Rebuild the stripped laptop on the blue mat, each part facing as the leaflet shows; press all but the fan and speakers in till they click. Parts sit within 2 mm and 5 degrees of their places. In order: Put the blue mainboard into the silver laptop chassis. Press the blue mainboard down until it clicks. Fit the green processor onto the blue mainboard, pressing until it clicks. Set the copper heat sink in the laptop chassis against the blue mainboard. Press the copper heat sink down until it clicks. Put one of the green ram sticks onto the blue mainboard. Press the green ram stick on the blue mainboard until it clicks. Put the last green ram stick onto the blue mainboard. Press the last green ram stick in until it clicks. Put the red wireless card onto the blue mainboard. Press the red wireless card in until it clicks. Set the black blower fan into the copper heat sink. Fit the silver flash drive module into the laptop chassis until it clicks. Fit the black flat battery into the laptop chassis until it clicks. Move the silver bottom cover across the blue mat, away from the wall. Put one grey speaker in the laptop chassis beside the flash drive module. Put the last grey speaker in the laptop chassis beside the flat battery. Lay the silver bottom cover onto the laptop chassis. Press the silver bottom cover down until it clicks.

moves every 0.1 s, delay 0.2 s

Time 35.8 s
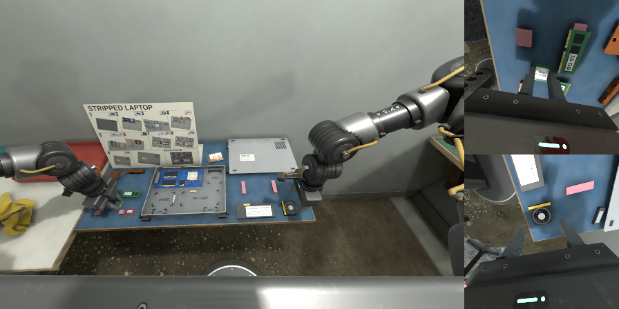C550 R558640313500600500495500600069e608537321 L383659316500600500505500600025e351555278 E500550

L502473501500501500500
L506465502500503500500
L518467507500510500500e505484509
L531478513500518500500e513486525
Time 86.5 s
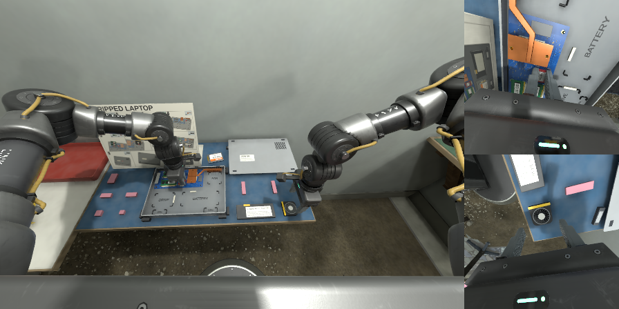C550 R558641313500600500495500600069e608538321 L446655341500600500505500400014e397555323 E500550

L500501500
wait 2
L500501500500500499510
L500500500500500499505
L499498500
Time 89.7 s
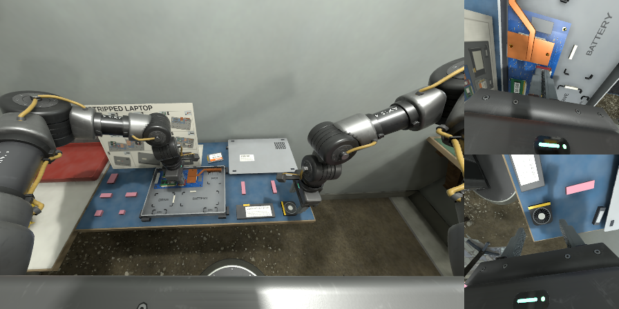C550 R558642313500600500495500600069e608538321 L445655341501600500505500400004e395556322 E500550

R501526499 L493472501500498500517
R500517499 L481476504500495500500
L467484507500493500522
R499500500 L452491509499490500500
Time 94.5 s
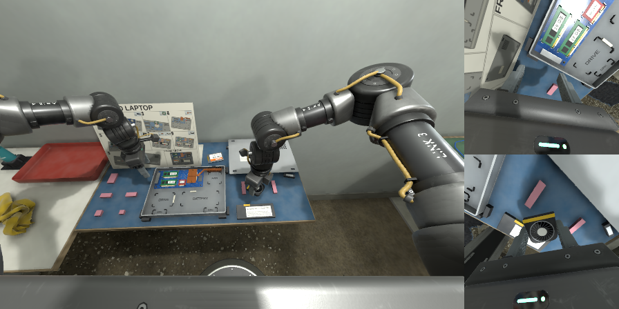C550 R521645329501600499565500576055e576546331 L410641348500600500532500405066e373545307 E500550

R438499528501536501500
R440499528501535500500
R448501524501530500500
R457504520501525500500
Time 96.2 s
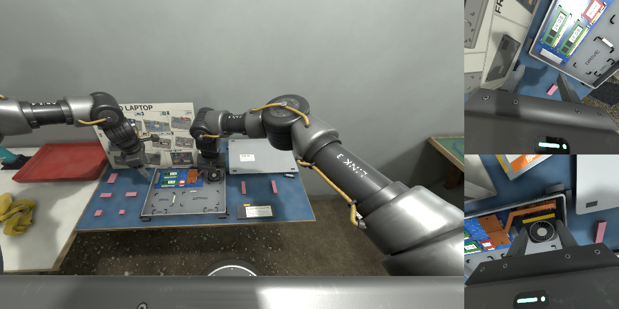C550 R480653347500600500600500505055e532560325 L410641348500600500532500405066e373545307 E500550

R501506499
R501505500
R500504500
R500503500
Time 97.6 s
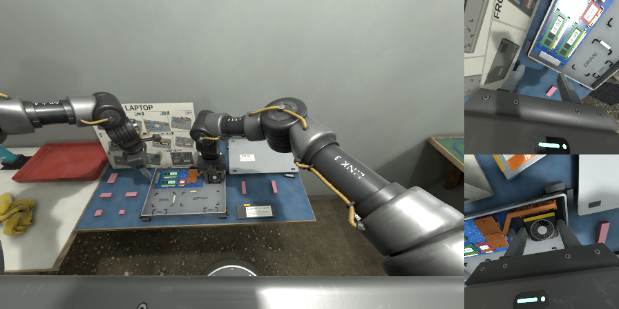C550 R481654347500600500600500504061e532561325 L413642348500600500532500405066e375545309 E500550

R534485500500500500496e536484512 L564503506500502500500
R550493501e550486513 L568503507500502500500
R559496501499500500497 L567503507500502500500
R564497501 L567503507500502500500
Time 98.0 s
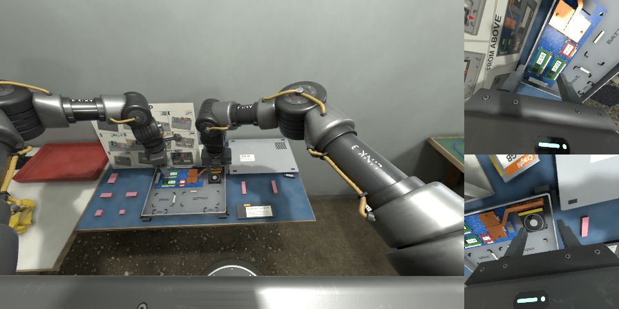C550 R488645347500600501600500504057e541553329 L434643350500600500529500404066e389547319 E500550

R565497501 L566502507500502500500
R565497501 L562503508500502500500
R564497500500500500496 L557503512500503499500
R564498500 L544502523
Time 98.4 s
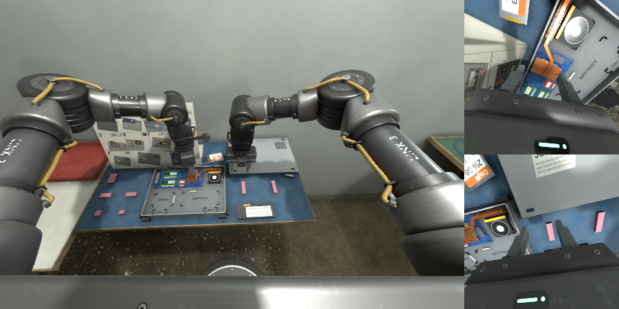C550 R512643348500600500600500504054e564549332 L460644353500600499527499404066e411549328 E500550

R564498501500500500497e555493488 L529501535501502500500
R564498501e554491485 L513501545501502500500
R564497501 L504503548500502500500
R563497501 L498509538
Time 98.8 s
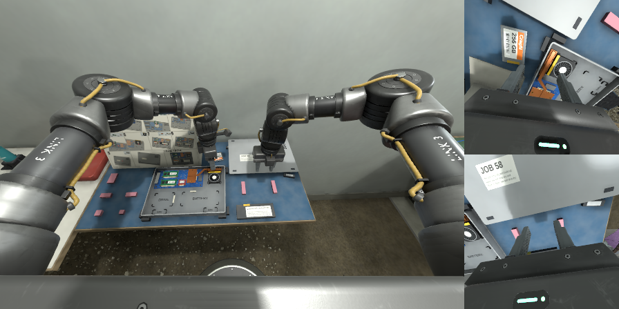C550 R537642349500600500600500504047e588547329 L478645362500600499524499403066e431551331 E500550

R563498501499500499496 L498517523501501500500
R559497501 L498519509
R552497500 L499515503
R537498500 L498509500
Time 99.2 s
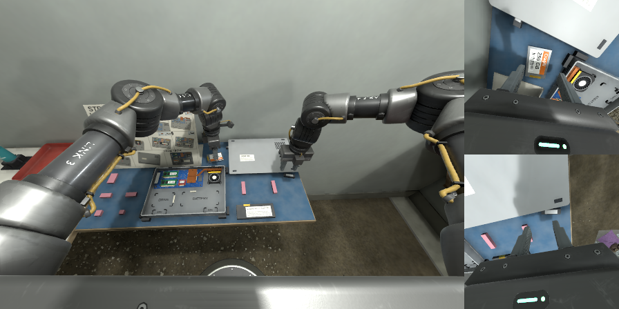C550 R562642349500600500600500504043e609545321 L479648377500600499522499402066e446556330 E500550

R524499500
R511499500
R504500500
hold
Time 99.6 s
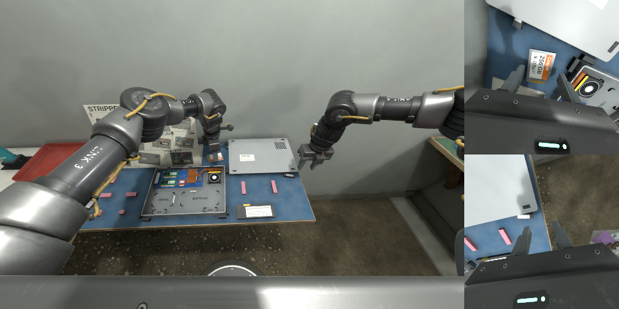C550 R579641349500600500600500504043e620544315 L479652378500600500522500402066e447559330 E500550

hold
L500504502500498500500
L500509503500496500500
L501511503
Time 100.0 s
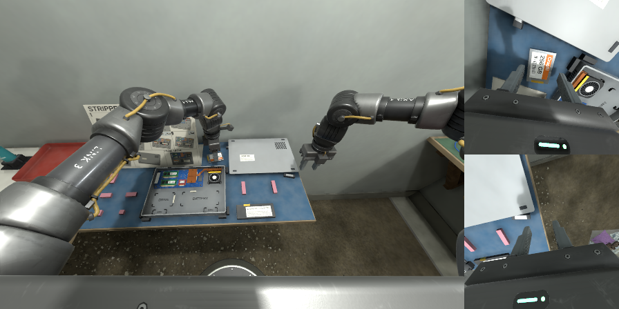C550 R580641349500600500600500504043e621544314 L479652377500600500522500402066e447559330 E500550

L500509501500498501500
L500509501
L500510499
L500509499
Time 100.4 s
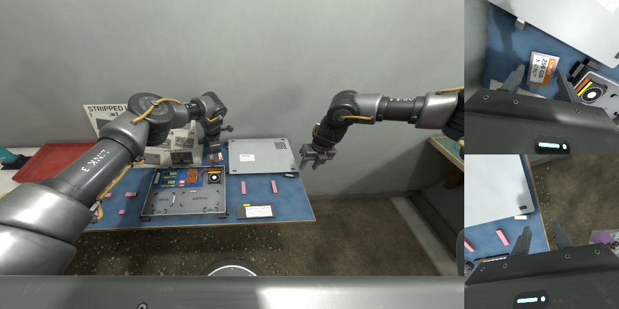C550 R580641349500600500600500504043e621544314 L479656379500600499525500403066e450562329 E500550

L499506500
hold
hold
hold
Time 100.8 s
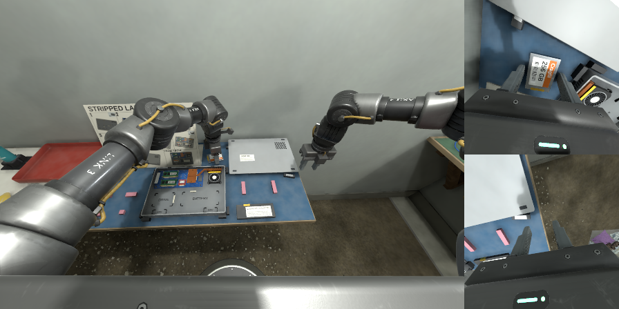C550 R580641349500600500600500504043e621544314 L479659378499600499526500403066e452565329 E500550

L500500500500500500475
hold
hold
hold
hold
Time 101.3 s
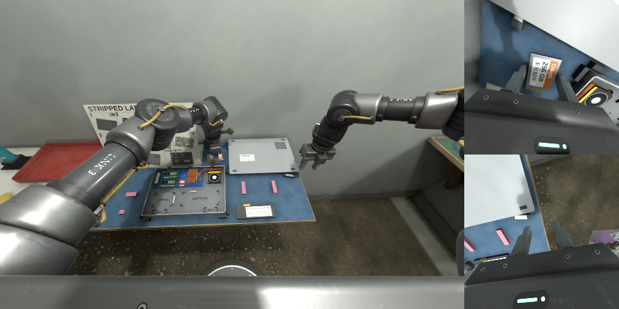C550 R580641349500600500600500504043e621544314 L479660379499600499526500403054e453565329 E500550

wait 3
L500494500
L500486500
L501473499501499500500
L503465496500496500500
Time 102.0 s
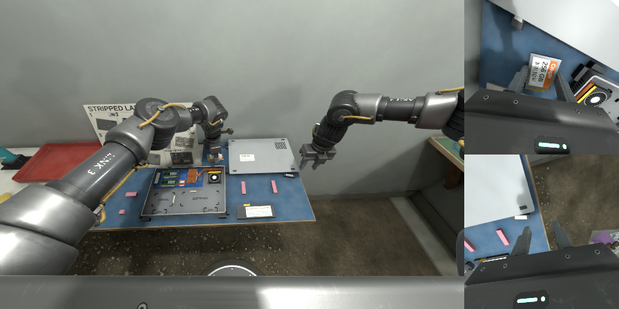C550 R580641349500600500600500504043e621544314 L479658379499600500526500403053e452565329 E500550

L510467489500488500500
L517477479499478500500
L526488469500466500500e492492501
L528495463500456500500e495491500
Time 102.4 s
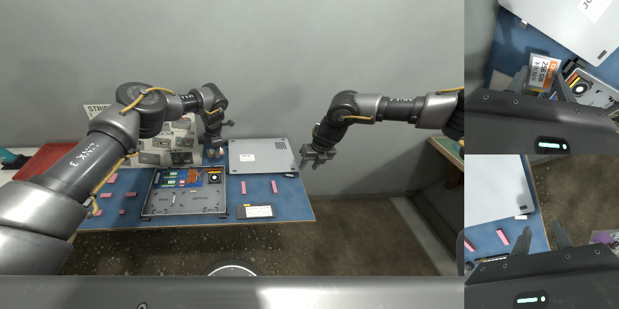C550 R580641349500600500600500504043e621544314 L481646376500600500536500407053e448556330 E500550

L516499460500451500500e488491502
Re500500499 L498500460500449499500e475491502
Re500499500 L474500463499448499500e456494502
L458501466499448499500e446496500
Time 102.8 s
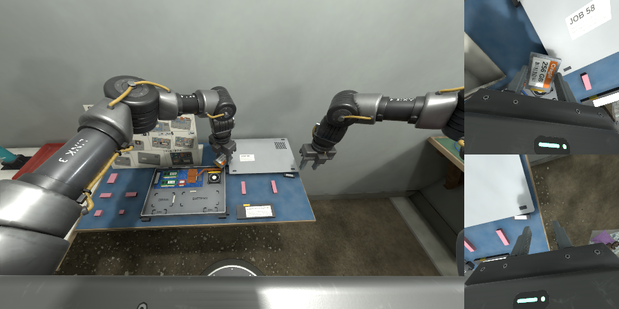C550 R580641349500600500600500504043e620544314 L489645362499600501582501443053e444552331 E500550

Re501499500 L448500468499448500500e441496496
L446501468499449500500e440501493
L446500468499448500500e440503489
Re500499500 L446501467499448500500e443498485
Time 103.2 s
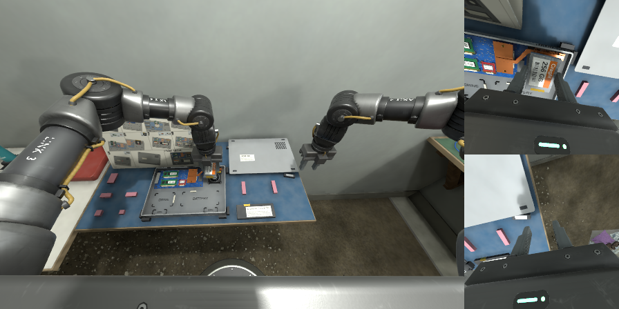C550 R580641349500600500600500504043e621544314 L474645348500600501600500509053e425550331 E500550

L446501468499448500500e445495483
Re500498500 L445500468499448500500e446498479
L446500468499448500500e445503475
L447501468499449500500e447505472
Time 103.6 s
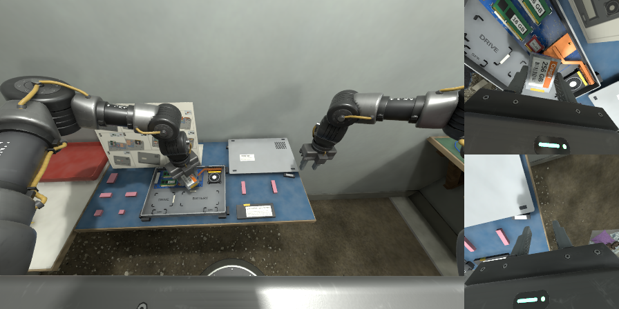C550 R580641349500600499600500504043e620544314 L453645336501600501570499571053e402550325 E500550

L455503472500456500500e456504473
L463506477500464500500
L476512486499477500500
L488518493499487500500
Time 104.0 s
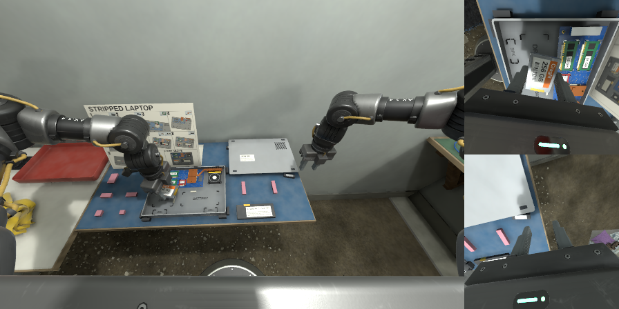C550 R580641349501600500600499504043e621544314 L434646324501600501512499599053e381551314 E500550

L496519498
L499515499
L500508500
hold
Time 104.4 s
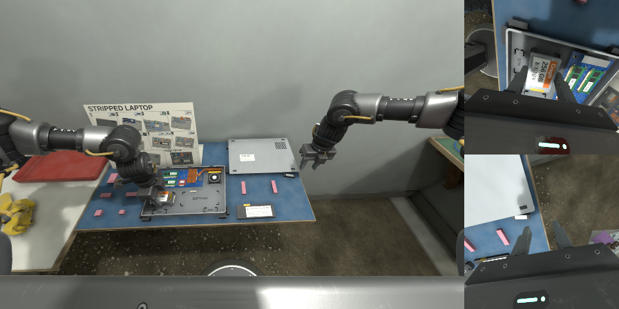C550 R580641349500600500600500504043e620544314 L429652321501600500495500600053e375556309 E500550

hold
hold
hold
L500503500
L499505500500499501500
